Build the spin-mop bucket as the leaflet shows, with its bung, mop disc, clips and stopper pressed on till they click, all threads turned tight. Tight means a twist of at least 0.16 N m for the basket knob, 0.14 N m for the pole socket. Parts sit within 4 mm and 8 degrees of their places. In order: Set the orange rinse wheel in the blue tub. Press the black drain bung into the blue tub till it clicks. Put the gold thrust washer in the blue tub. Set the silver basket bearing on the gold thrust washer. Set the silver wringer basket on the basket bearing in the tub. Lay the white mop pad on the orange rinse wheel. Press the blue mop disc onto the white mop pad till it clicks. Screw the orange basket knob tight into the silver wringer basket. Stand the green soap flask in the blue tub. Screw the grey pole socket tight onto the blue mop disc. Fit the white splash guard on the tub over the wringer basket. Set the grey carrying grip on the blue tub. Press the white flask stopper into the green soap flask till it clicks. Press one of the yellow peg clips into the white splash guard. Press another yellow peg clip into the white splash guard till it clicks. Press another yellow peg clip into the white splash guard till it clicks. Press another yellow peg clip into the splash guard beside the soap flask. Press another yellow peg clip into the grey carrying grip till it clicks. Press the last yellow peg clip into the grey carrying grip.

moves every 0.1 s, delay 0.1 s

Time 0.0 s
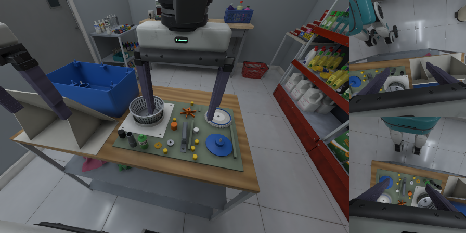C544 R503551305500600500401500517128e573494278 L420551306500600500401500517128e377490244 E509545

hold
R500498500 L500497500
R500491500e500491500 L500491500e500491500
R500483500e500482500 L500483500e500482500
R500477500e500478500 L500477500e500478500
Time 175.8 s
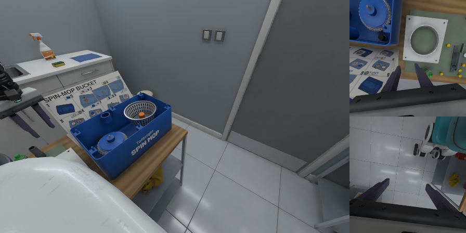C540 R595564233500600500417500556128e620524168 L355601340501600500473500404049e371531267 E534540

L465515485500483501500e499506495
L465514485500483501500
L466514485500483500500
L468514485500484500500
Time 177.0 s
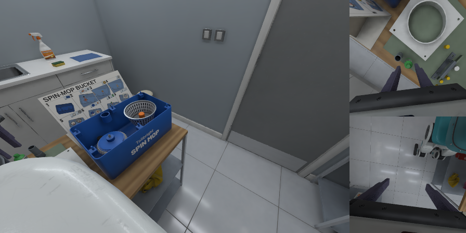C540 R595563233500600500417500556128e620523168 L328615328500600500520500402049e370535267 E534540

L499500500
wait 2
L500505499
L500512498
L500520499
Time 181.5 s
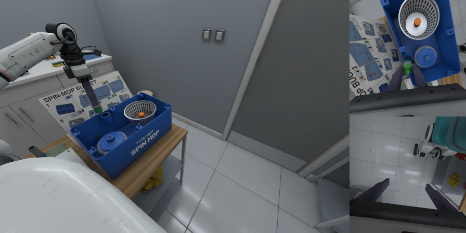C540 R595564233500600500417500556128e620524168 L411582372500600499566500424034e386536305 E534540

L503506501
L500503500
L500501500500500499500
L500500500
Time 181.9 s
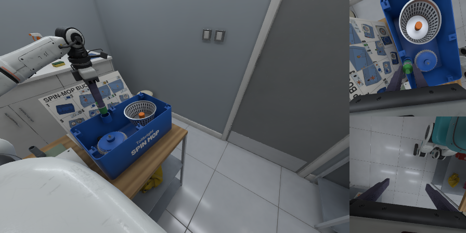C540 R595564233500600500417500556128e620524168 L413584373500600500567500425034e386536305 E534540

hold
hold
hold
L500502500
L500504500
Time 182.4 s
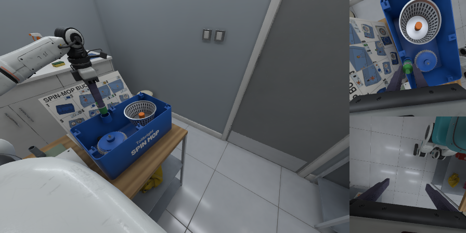C540 R595564233500600500417500556128e620524168 L413585373500600500567500425034e386536305 E534540

L500505499
L500506499
L500506500
L500505500
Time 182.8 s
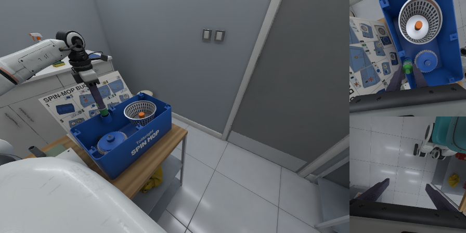C540 R595564233500600500417500556128e620524168 L413587373501600500567500425034e385535304 E534540

L500505500
L500505500
L500505500
L501506500
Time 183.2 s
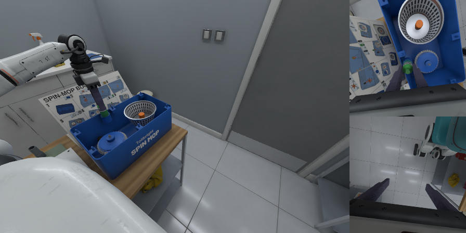C540 R595564233500600500417500556128e620524168 L413590373500600500567500425034e385535304 E534540

L501506500
L500505500
L500505500
L500505500
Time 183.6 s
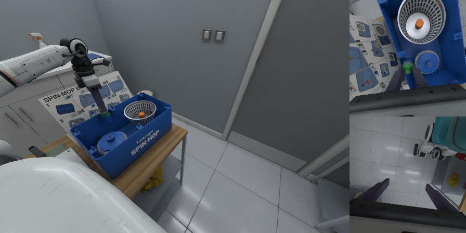C540 R595564233500600500417500556128e620524168 L413592373500600500567500425034e385535304 E534540

L500505500
L500505500
L500505500
L500506500
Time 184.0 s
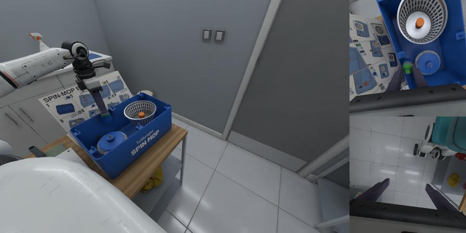C540 R595564233500600500417500556128e620524168 L413595373500600500567500425034e385535303 E534540

L500506500
L500505500
L500503500
hold
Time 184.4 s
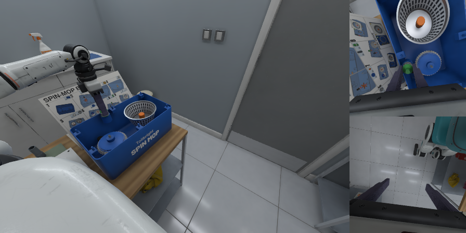C540 R595564233500600500417500556128e620524168 L413597373500600500567500425034e384535303 E534540

hold
L500500500500500500511
hold
hold
hold
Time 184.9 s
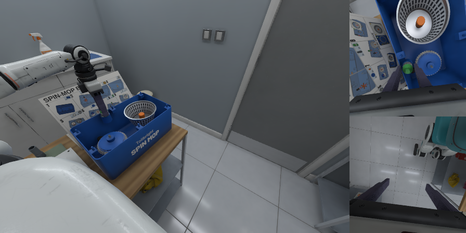C540 R595564233500600500417500556128e620524168 L413597373500600500567500425045e384535303 E534540

L500497500
L500493500
L500485500
L499475500
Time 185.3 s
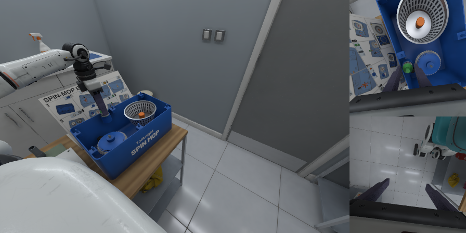C540 R595564233500600500417500556128e620524168 L413593373500600500567500425045e385535303 E534540

L496470499500499500500
L491473496500497500500
L485482493500495500500
L477493489500492500500e489497485
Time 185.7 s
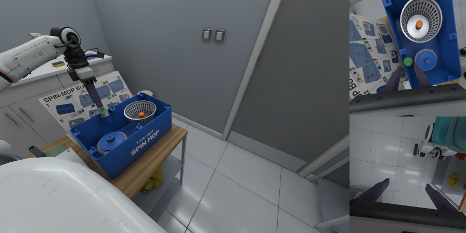C540 R595564233500600500417500556128e620524168 L409582371501600501570500428045e384534302 E534540

L468501486500489500500
L461505483500487500500
L456506480500485500500
L454506479500485500500
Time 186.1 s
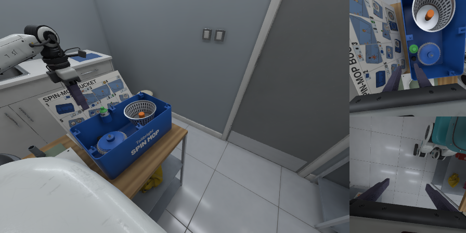C540 R595563233500600500417500556128e620523168 L392583364501600501583500444045e378530291 E534540

L454507479499485500500
L453508479499484500500
L454509479500484501500e493496477
L455513480500485501500
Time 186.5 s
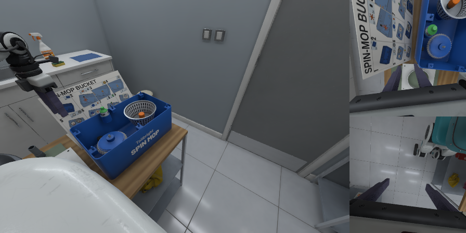C540 R595563233500600500417500556128e620523168 L372587354500600500594500465045e374526279 E534540

L458520481500486500500
L460526482500486500500
L462529483500487501500
L463530484500488501500
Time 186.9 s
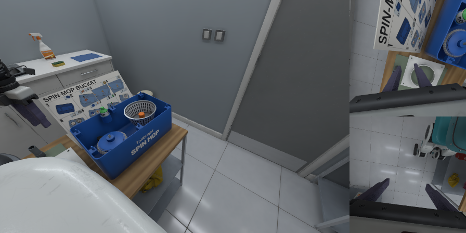C540 R595563233500600500417500556128e620523168 L354598346501600500599500486045e372526274 E534540

L464530484500488500500e498509498
L468528486500489500500e499510499
L473525488500491501500e499509502
L479520491500493501500
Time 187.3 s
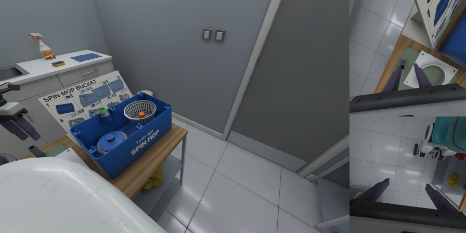C540 R595563233500600500417500556128e620523168 L339610340501600500600499503045e372530273 E534540

L486516494500495501500
L493512497
L497507499
L499503500500500500500
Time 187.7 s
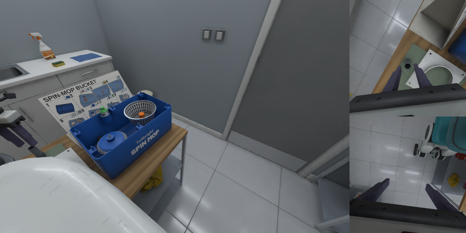C540 R595563233500600500417500556128e620523168 L335616338500600500600500507045e372532275 E534540

hold
hold
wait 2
L501505499500500500495
L501512499
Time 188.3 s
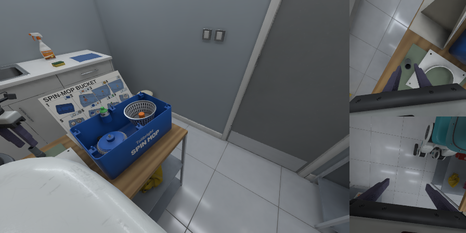C540 R595563233500600500417500556128e620523168 L335616338500600500600500507045e372532275 E534540

L501521500
L500526500
L500522500
L500515500
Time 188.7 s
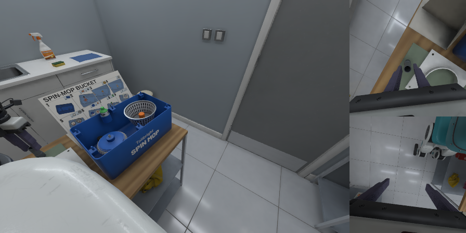C540 R595563233500600500417500556128e620523168 L335626338500600500600500507040e372535277 E534540

L500507500
hold
L500500500
hold
L500500500500500500480
hold
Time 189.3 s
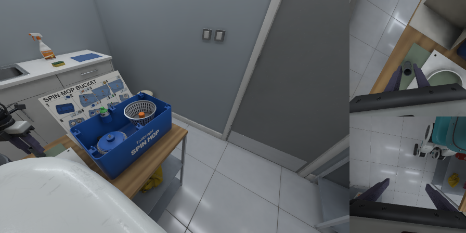C540 R595563233500600500417500556128e620523168 L336629338500600500600500507040e372536278 E534540

hold
hold
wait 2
L500499500
L500495500500500500494
